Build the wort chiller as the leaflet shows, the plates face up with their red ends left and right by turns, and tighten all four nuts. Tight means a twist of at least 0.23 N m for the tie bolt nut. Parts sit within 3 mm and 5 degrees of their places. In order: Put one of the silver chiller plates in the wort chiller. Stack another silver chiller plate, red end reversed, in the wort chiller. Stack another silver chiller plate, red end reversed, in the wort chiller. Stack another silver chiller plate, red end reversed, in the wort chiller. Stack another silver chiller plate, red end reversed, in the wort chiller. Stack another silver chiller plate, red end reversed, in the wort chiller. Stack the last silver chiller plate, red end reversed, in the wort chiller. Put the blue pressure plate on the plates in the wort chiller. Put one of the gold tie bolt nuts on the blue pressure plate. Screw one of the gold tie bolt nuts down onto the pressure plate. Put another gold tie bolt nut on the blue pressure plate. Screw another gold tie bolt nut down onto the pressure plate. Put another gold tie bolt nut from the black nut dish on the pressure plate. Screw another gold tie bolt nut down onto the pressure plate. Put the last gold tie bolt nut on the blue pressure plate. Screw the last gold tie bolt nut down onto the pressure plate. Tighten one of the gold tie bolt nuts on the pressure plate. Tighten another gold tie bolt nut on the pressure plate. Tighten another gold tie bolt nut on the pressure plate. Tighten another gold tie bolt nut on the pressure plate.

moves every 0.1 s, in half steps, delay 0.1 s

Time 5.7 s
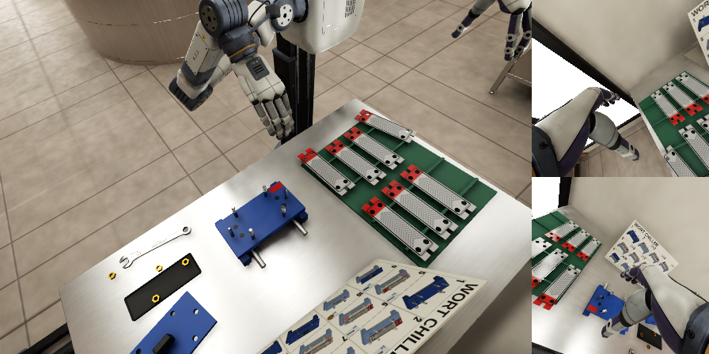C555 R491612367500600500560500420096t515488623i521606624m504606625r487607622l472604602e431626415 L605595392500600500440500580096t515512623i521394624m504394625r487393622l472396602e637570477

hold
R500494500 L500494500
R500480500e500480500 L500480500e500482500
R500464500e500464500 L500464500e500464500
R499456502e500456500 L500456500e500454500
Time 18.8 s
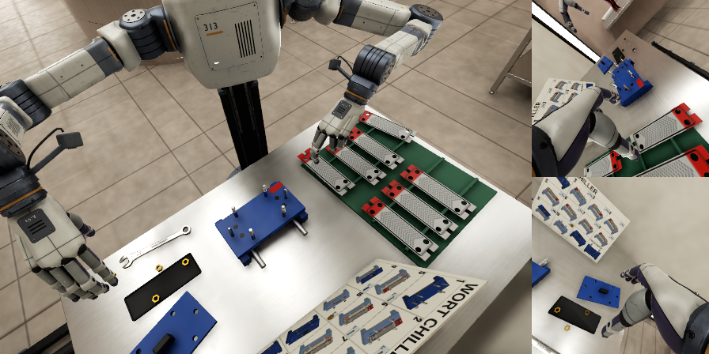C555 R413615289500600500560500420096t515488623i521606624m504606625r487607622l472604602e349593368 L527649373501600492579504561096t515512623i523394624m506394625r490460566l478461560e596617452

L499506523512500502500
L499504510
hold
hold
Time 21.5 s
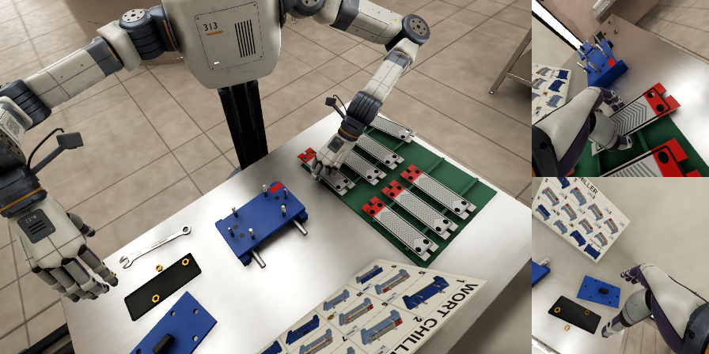C555 R413615289500600500560500420096t515488623i521606624m504606625r487607622l472604602e349593368 L527682377500600500579500561056t515490625i524419626m506419626r490460566l479461560e593627457

Lr500500497
L500488500t500491499i500505500m500505499r500500497l501499497
L499468502r500500497
L493444496500506500500m500506499r500500497l500500498
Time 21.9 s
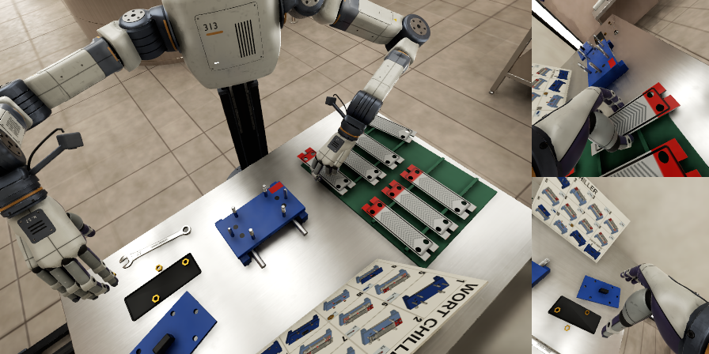C555 R413615289500600500560500420096t515488623i521606624m504606625r487607622l472604602e349593368 L527681377500600500579500561054t515488624i523419625m506419625r490460562l479460556e593627457

L480428485500516500500r500500497l500500498
L462420467500532500500
L446420453502550501500r500499497l500499498
L431430442503564499500
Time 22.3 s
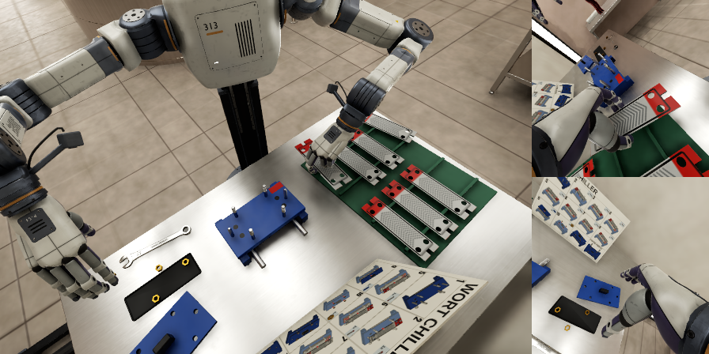C555 R413615289500600500560500420096t515488623i521606624m504606625r487607622l472604602e349593368 L522666373500600500588500548054t515489624i524420625m506420625r491460559l479460554e593626450

L417442431500574500500
L408462426500580500500m500505500r499499499l500499498
L405482423500584500500
L403494422501588498500
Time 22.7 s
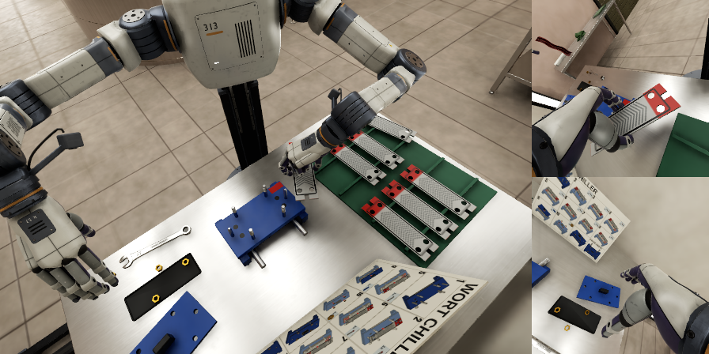C555 R413615289500600500560500420096t515488623i521606624m504606625r487607622l472604602e349593368 L505656359500600500600500497054t515489624i524420625m506420626r490459557l478459551e580630420

L403500422500588500500m500505499r500499499
L406500425500584500500e361454377
L415502432500576500500e370430397
L432500444498562499500e389422422
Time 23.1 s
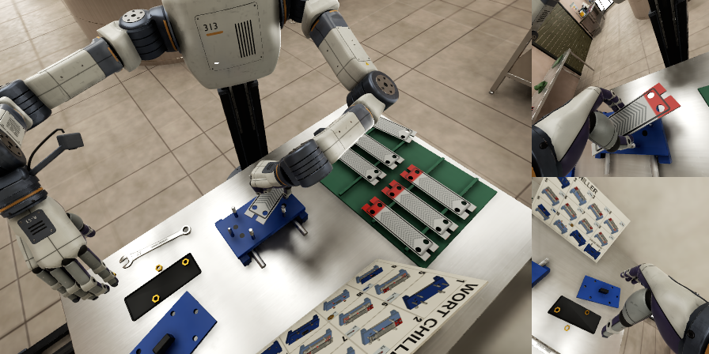C555 R413615289500600500560500420096t515488623i521606624m504606625r487607622l472604602e349593368 L486656344500600501580501440054t515489624i524420625m506420626r490458556l478458551e553625391

L452498459498544499500e414434449
L472500476497526501500e446458472
L489500488497512501500
hold
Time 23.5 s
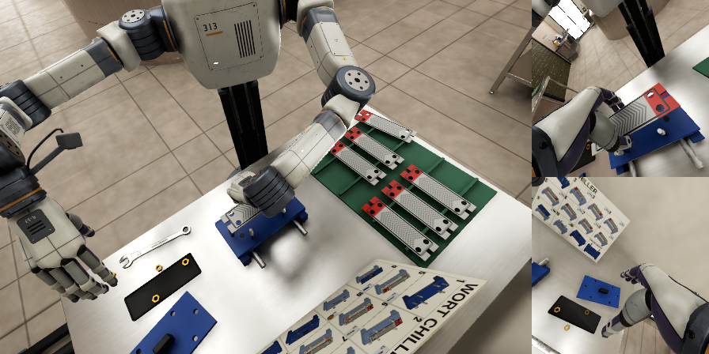C555 R413615289500600500560500420096t515488623i521606624m504606625r487607622l472604602e349593368 L476656336500600501560500420054t515489624i524420625m506420626r490458556l478458551e535612379

hold
hold
L497514503
L492530504
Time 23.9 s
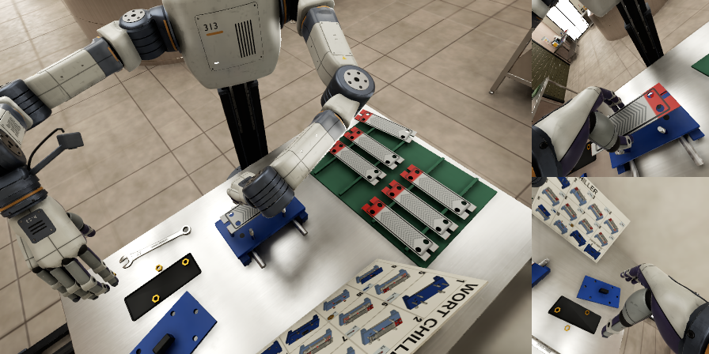C555 R413615289500600500560500420096t515488623i521606624m504606625r487607622l472604602e349593368 L476656336500600500560500420054t515489624i524420625m506420626r490458556l478458551e534611379

L495544503
L497550501
L500552500
L500550500
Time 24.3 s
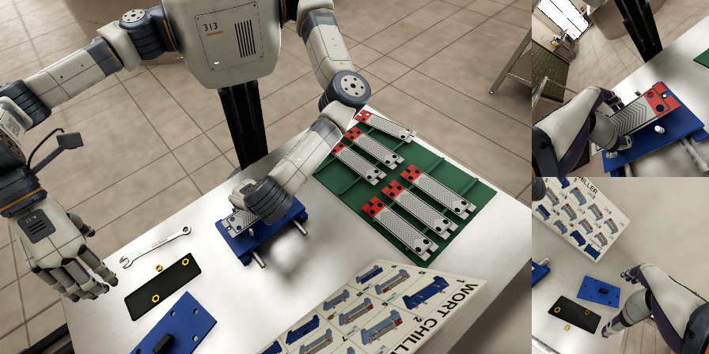C555 R413615289500600500560500420096t515488623i521606624m504606625r487607622l472604602e349593368 L475665337500600500560500420054t515489624i524420625m506420626r490458556l478458551e533615380

L500542500
L500528500
L500514500
hold
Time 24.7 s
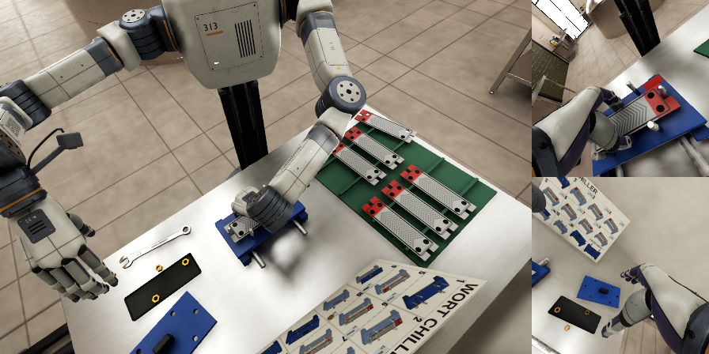C555 R413615289500600500560500420096t515488623i521606624m504606625r487607622l472604602e349593368 L476673337500600500560500420054t515489624i524420625m506420626r490458556l478458551e531619381

hold
Lt501493500i500503500m499504499
Lt500498500i500501500m500501500
Lt500501500i500499500m500499500
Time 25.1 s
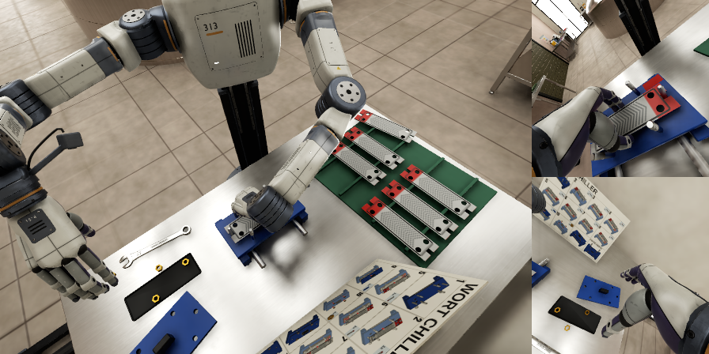C555 R413615289500600500560500420096t515488623i521606624m504606625r487607622l472604602e349593368 L476673337500600500560500420054t515489624i524420625m506420625r490458556l478458551e531620381

Lt500503500i500497500m500497500
Lt500505500i500495500m500494500
Lt500507500i500492500m500490500r500500503l500501504
Lt500504500m500493500r500501504l500501503
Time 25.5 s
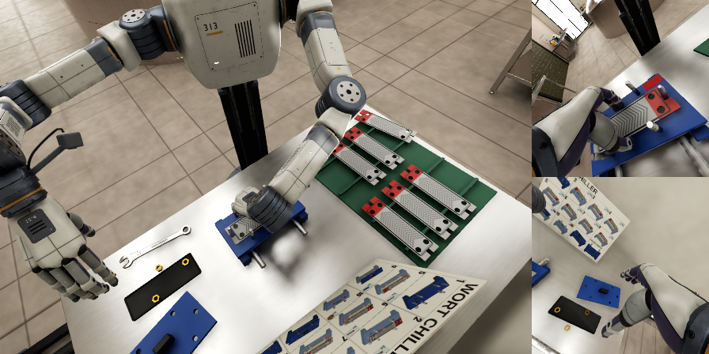C555 R413615289500600500560500420096t515488623i521606624m504606625r487607622l472604602e349593368 L476673337500600500560500420063t515494624i524416625m506416625r490458556l478459551e531620381

Lm500496500r500502507l501502505
Lr500500504l500500503
Lt500499500r500500503l500500503
L500494500m500501500r500500502l500500503
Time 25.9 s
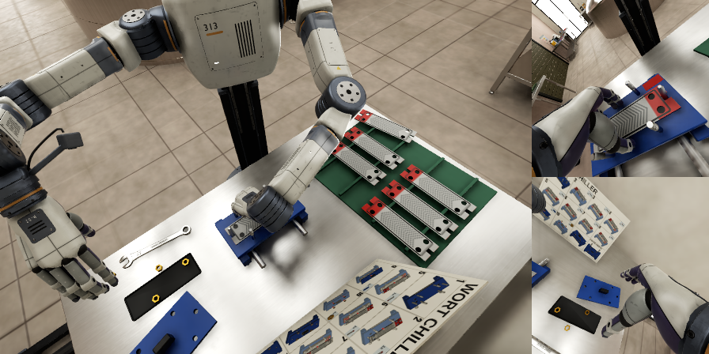C555 R413615289500600500560500420096t515488623i521606624m504606625r487607622l472604602e349593368 L476673337500600500560500420071t515496624i524411625m506410625r490459563l478460556e531619381

L500470500r500500502l500500502
L503442503500498500500r500500502
L517420512500488500500l501500501e549470503
L540412526500476500500r500501501e585474517
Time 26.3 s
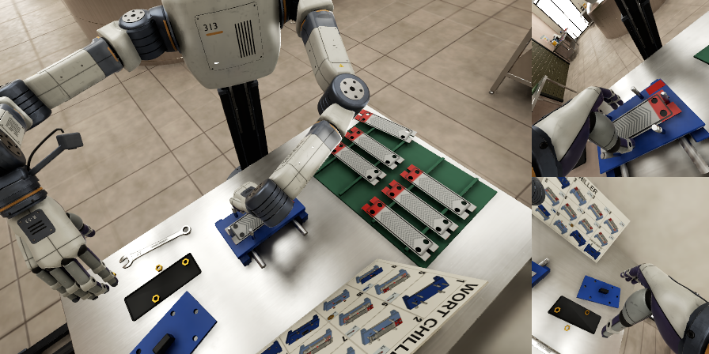C555 R413615289500600500560500420096t515488623i521606624m504606625r487607622l472604602e349593368 L476665337500600500561500421070t515496624i524411625m506411625r490459565l478460559e533618381

L577442548500454500500r500501501e631498549
L608478569502436501500l500501500e665522589
L627506581502424501500e676528624
L630516586501420503500
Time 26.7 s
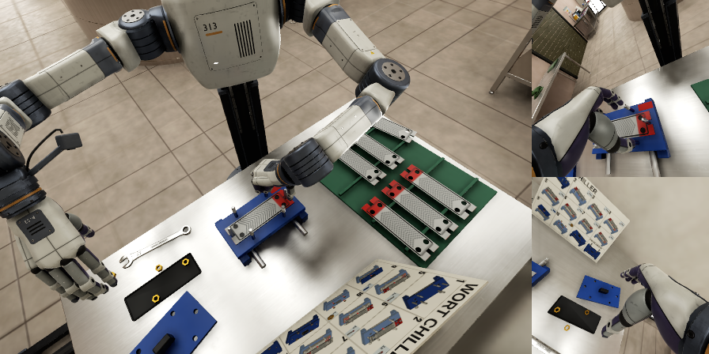C555 R413615289500600500560500420096t515488623i521606624m504606625r487607622l472604602e349593368 L493655347501600500584499446070t515496624i524411625m506411625r490460566l479461559e557616390

L632524587501418503500
L632532587502418501500
L628536586502420501500
L628538586500420500500e577454695
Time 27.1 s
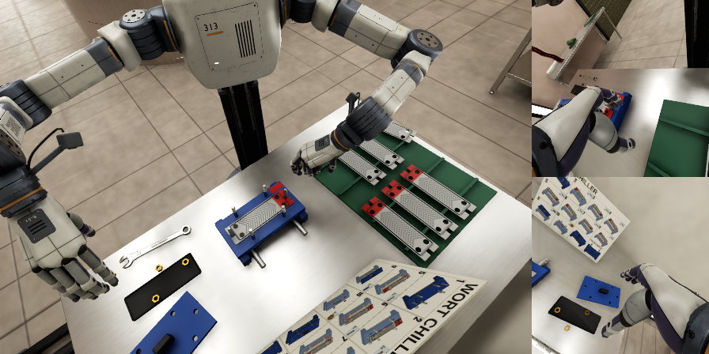C555 R413615289500600500560500420096t515488623i521606624m504606625r487607622l472604602e349593368 L519661365500600500600500501070t515496624i524411625m506411625r490460566l479461559e587619423

L625538581500424500500e554434684
L618536576500428500500e531422664
L593528562500442500500
L564520542500460500500
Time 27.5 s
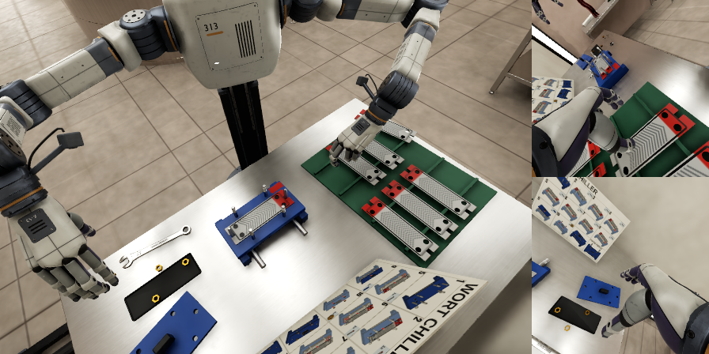C555 R413615289500600500560500420096t515488623i521606624m504606625r487607622l472604602e349593368 L544668381500600500586500552070t515496624i524411625m506411625r490460566l479461559e599608460

L533512521500480500500
L515506507
hold
hold
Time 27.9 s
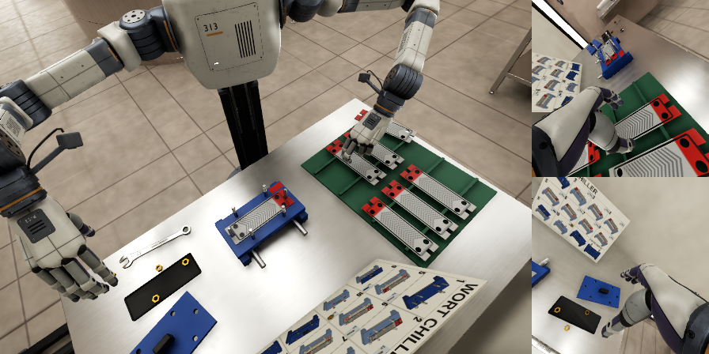C555 R413615289500600500560500420096t515488623i521606624m504606625r487607622l472604602e349593368 L550670385500600500578500563070t515496624i524411625m506411625r490460566l479461559e600600471

hold
L500516500
L500532500500498500500
L500546500
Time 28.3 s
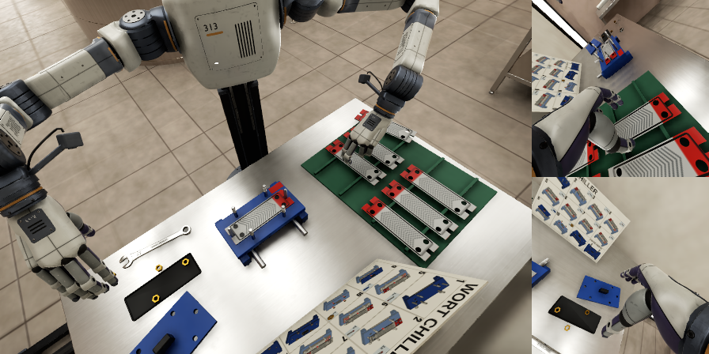C555 R413615289500600500560500420096t515488623i521606624m504606625r487607622l472604602e349593368 L550672385500600500578500563070t515496624i524411625m506411625r490460566l479461559e600601470

L500548500
L502542501
L502530501
L500516500
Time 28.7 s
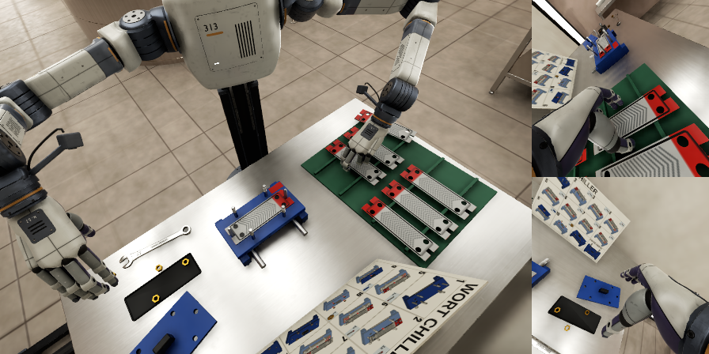C555 R413615289500600500560500420096t515488623i521606624m504606625r487607622l472604602e349593368 L551681385500600500578500563070t515496624i524411625m506411625r490460566l479461559e599604469

hold
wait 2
Lt500494500i500505500m500505500
hold
Lt500495500i500505500m500505500
